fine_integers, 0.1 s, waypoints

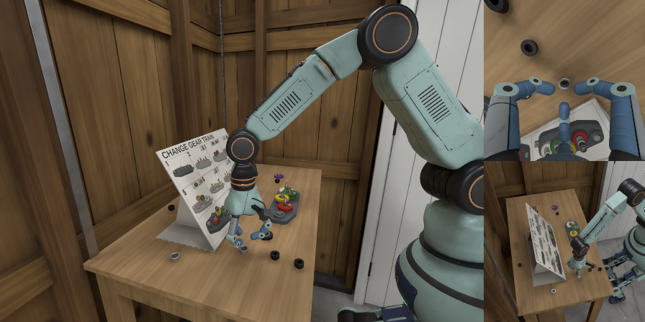R 444 146 39, 0 0 -100, 93 36 0, 32, tips 0 -24 132, 21 12 132, -20 12 132. Base. Camera 274 620 404, 33 -90 -29, -94 -34 -2
44438,14623,3933,-17720,-25903,-48,3179,0,-2425,13229,2090,1163,13225,-2042,1165,13222,0,0,0

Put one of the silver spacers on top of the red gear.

44562,14538,204,-17683,-25928,-117,3220,0,-2398,13154,2116,1170,13238,-2042,1134,13187,12,-41,1
